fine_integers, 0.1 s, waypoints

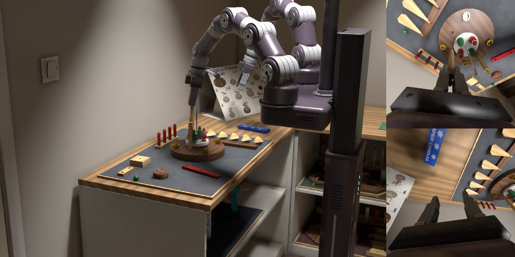R 436 -446 233, 31 15 -94, -44 90 0, 56. L 516 -77 223, 16 9 -98, -50 87 0, 15. Base. Camera -409 1840 728, 42 -87 -28, -90 -43 0
43568,-44567,23264,-6264,27285,1130,5591,51584,-7737,22343,-7646,28666,678,1463,0,0,0

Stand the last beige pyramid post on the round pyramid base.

43549,-44568,23283,-6397,27342,1102,5591,48118,-10554,20245,-6861,28925,579,0,1,0,0
